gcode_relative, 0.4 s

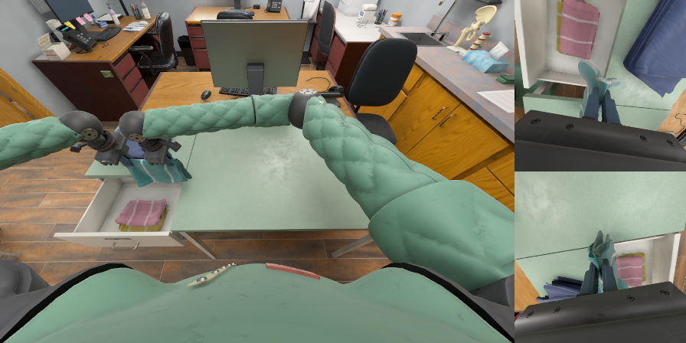R 562 353 975, 17 0 -99, -99 -2 -17, 9. L 559 511 977, 17 1 -99, 99 2 17, 7. Base. Head 0 54. Camera 134 10 1514, 58 -1 -82, 0 -100 1

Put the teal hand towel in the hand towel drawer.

T1 G91 G1 X0.0 Y0.4 Z-0.1 A0.0 B0.0 C0.0 S4.3
T2 G91 G1 X0.0 Y0.5 Z-0.2 A0.0 B0.0 C0.0 S4.0
M100 (base) -1.7 72.7 0.1
